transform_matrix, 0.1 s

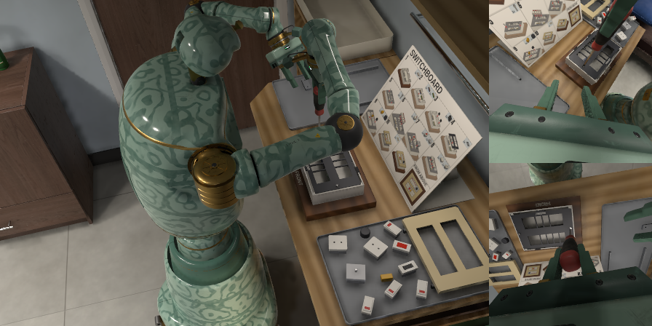R 425 79 258, 0 0 -100, -8 100 0, 28. L 407 216 217, 31 -59 -74, -88 -47 0, 44. Base. Camera 85 -1005 1242, 6 67 -74, 97 -21 -11
right matrix: -0.997 -0.083 0.003 0.425 -0.083 0.997 -0.004 0.079 -0.003 -0.004 -1.000 0.258; gripper: 0.028
left matrix: 0.346 -0.885 0.313 0.407 -0.658 -0.466 -0.592 0.216 0.669 -0.001 -0.743 0.217; gripper: 0.044
base: 0.000 0.000 0.000

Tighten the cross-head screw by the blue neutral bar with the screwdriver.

right matrix: -0.841 -0.541 0.004 0.424 -0.541 0.841 -0.002 0.079 -0.003 -0.004 -1.000 0.258; gripper: 0.019
left matrix: 0.346 -0.885 0.313 0.407 -0.658 -0.466 -0.592 0.216 0.669 -0.001 -0.743 0.216
